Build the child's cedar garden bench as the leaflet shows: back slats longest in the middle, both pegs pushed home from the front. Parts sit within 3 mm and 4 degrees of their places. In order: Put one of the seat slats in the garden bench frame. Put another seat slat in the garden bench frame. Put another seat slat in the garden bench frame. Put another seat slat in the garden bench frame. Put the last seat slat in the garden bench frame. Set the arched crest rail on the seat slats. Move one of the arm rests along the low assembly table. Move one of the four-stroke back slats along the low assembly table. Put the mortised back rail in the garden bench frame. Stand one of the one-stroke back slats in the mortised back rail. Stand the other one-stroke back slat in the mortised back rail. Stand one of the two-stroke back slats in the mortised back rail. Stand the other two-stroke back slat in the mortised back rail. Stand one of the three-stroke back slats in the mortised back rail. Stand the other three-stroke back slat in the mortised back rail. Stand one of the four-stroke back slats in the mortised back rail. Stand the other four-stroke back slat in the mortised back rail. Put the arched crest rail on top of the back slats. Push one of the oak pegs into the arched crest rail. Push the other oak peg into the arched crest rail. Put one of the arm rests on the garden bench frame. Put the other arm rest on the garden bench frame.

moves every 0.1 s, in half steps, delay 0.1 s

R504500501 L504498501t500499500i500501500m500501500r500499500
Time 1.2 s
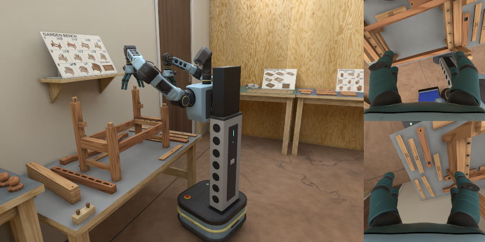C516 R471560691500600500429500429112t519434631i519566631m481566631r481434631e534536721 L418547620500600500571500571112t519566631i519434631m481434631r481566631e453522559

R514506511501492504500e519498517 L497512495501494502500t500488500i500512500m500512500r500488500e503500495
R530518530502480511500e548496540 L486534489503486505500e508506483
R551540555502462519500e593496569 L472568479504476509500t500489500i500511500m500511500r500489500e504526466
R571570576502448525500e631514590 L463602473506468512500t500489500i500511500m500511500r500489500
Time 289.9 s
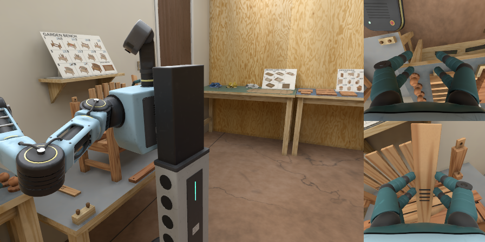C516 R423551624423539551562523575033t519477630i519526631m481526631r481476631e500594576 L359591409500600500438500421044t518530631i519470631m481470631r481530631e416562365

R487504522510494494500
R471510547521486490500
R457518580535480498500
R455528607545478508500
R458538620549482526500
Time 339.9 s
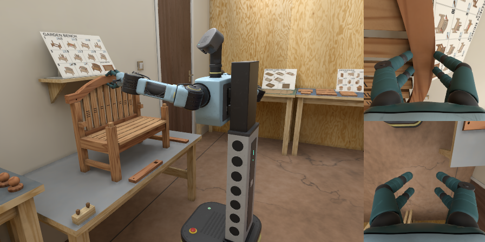C516 R566590675500600500414500551044t519470631i519530631m481530631r481470631e626568638 L384534615412498548500400496037t519524629i519471631m481472631r481525630e442531512

hold
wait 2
L503496497
L503492497
L503486497
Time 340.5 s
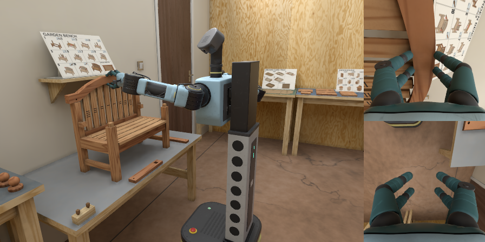C516 R567590675500600500414500551044t519470631i519530631m481530631r481470631e626568638 L384534615412498548500400496037t519524630i519472631m481472631r481525630e442532512

L502482499
L503478497
L503474497
L505498497501500502500
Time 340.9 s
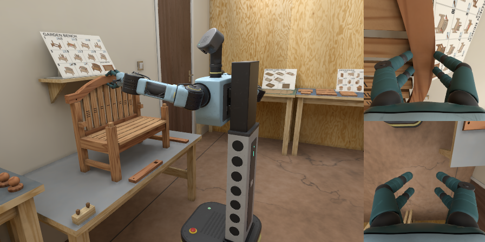C516 R566590675500600500414500551044t519470631i519530631m481530631r481470631e626568638 L384534615412499548499400497037t519524629i519471631m481472631r481525630e442531512

L505498497
hold
hold
hold
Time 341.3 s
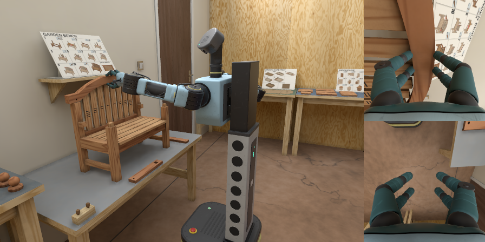C516 R567590675500600500414500551044t519470631i519530631m481530631r481470631e626568638 L384534615412498548500400496037t519524629i519471631m481472631r481524630e442532512

hold
L503494497
L503490497
L503484497
L503480497501498504500
L503476497
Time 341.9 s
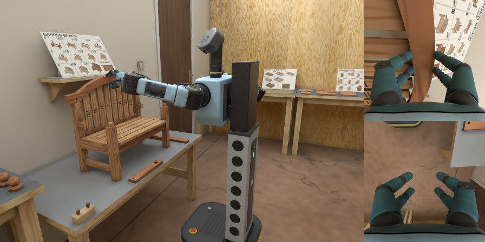C516 R566590675500600500414500551044t519470631i519530631m481530631r481470631e626568638 L384534615412499548499400496037t519524629i519471631m481471631r481524630e442532512

L505496497500500500500
L505498497501500502500
hold
hold
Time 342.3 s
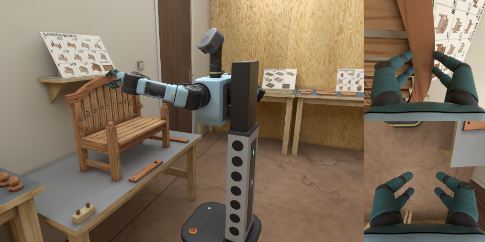C516 R566590675500600500414500551044t519470631i519530631m481530631r481470631e626568638 L384534615412499548499400497037t519524629i519471631m481471631r481524630e442531512

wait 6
L502494499
L500494498500500502500
hold
hold
L502494499500500500500
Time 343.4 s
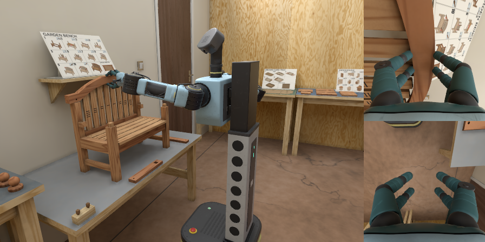C516 R567590675500600500414500551044t519470631i519530631m481530631r481470631e626568638 L384534615412499548500400497037t519524629i519471631m481471631r481524630e442532512

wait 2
L500494498
hold
L500494498500500500500
hold
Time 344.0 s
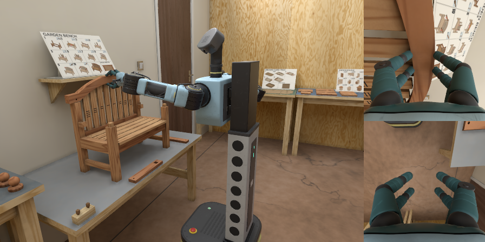C516 R567590675500600500414500551044t519470631i519530631m481530631r481470631e626568638 L383534615412500548499400497037t519524629i519471631m481471631r481524630e442532512

L500494498498500500500
hold
hold
hold
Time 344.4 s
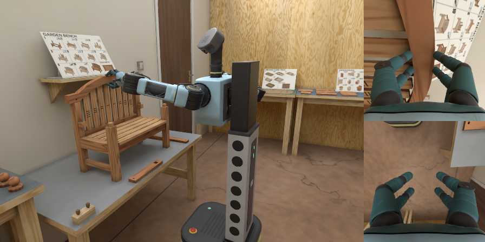C516 R567590675500600500414500551044t519470631i519530631m481530631r481470631e626568638 L383534615412501548498400498037t519524629i519471631m481471631r481524630e442531512

hold
L500494498
L500494498498500500500
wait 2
L500494498
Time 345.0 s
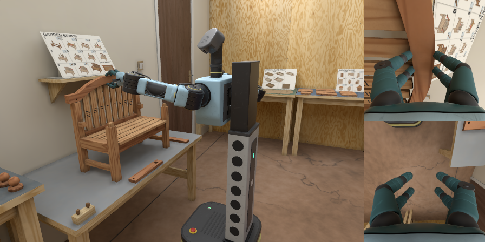C516 R567590675500600500414500551044t519470631i519530631m481530631r481470631e626568638 L383534615412502548497400498037t519523629i519470631m481471631r481524630e442531512

hold
L500494498498500500500
L500494500
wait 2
L502494500498500501500
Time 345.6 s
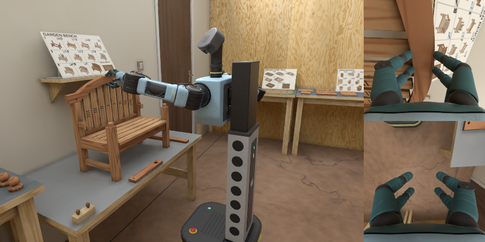C516 R567590675500600500414500551044t519470631i519530631m481530631r481470631e626568638 L383534615412502548497400499037t519523629i519470631m481471631r481524630e442531513

hold
hold
L502494500498500501500
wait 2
L502494500497500503500
L501492502495500503500
hold
L503492503
hold
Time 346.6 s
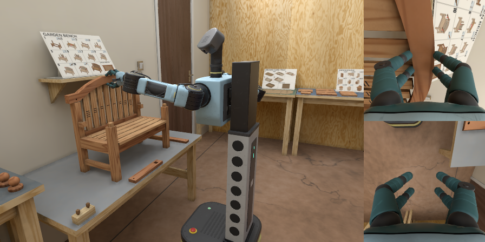C516 R566590675500600500414500551044t519470631i519530631m481530631r481470631e626568638 L383534615412503548497400500037t519523629i519470631m481471631r481524630e442531513

hold
L503492503495500503500
hold
hold
hold
L505492503495500503500
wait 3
L505496503
L505498503
L506500501
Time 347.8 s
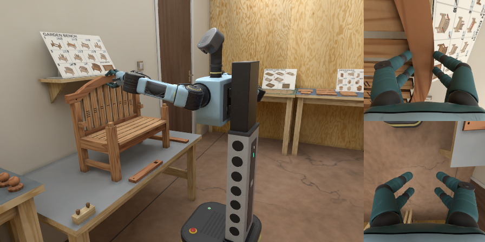C516 R566590675500600500414500551044t519470631i519530631m481530631r481470631e626568638 L383534615412503547497400501037t519523629i519470631m481471631r481524630e442530513

L504502501
L504504501
hold
hold
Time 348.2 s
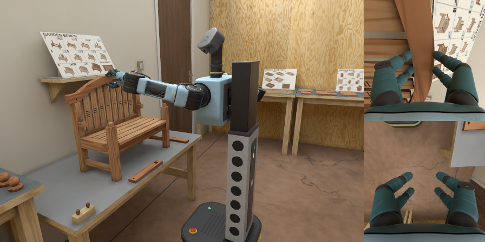C516 R567590675500600500414500551044t519470631i519530631m481530631r481470631e626568638 L383534615412503547498400501037t519523629i519470631m481472631r481525630e442531513

hold
hold
hold
hold
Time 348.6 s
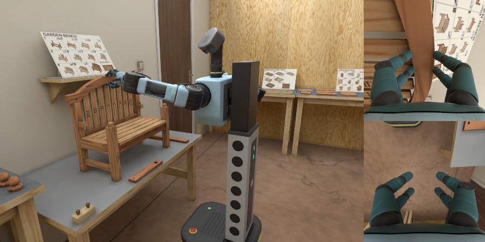C516 R567590675500600500414500551044t519470631i519530631m481530631r481470631e626568639 L383534615412502547498400501037t519523629i519470631m481472631r481525630e442531513

L506502501
hold
L506502499496502501500
L508502500
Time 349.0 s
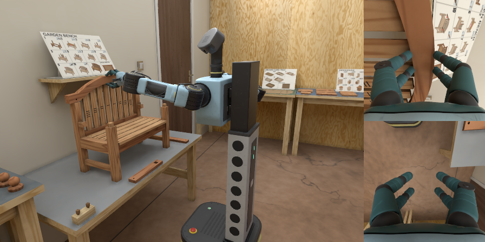C516 R567590675500600500414500551044t519470631i519530631m481530631r481470631e626568639 L383534615412502547498400501037t519523629i519470631m481472631r481525630e442531513

hold
hold
hold
L506500499
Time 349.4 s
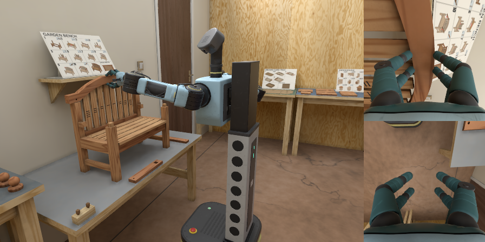C516 R566590675500600500414500551044t519470631i519530631m481530631r481470631e626568638 L384534615412502548498400501037t519523629i519470631m481472631r481525630e442531513

L506498499
hold
L506496499498500500500
L507496497
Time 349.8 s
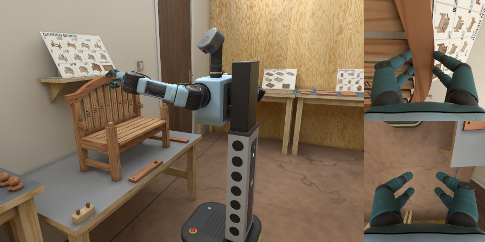C516 R566590675500600500414500551044t519470631i519530631m481530631r481470631e626568638 L383534615412502548498400501037t519523629i519470631m481472631r481525630e442531512

L505492497
hold
hold
hold
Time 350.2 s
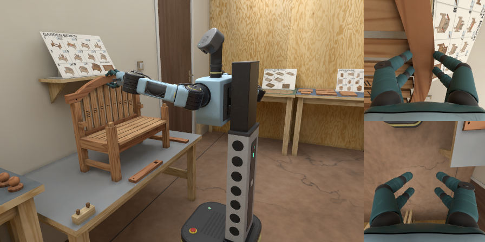C516 R566590675500600500414500551044t519470631i519530631m481530631r481470631e626568638 L384534615412503548497400501037t519523629i519470631m481472631r481525630e442531512

hold
L504494499500500502500
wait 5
L502496499
L502498500
hold
L502500500
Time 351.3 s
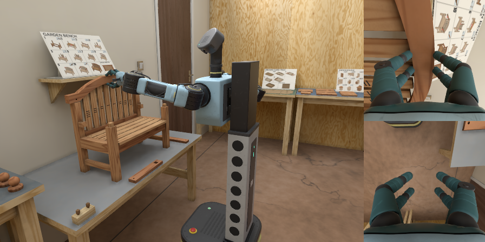C516 R566590675500600500414500551044t519470631i519530631m481530631r481470631e626568638 L383534615412503548497400500037t519523629i519470631m481472631r481524630e442531512

L502502499
L502504499i501551470r501456473
hold
hold
hold
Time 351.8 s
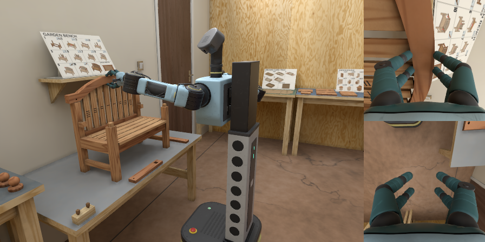C516 R567590675500600500414500551044t519470631i519530631m481530631r481470631e626568638 L384534615412503548497400501037t519523629i519470631m481472631r481525630e442531513

hold
hold
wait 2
L500496498498500500500
hold
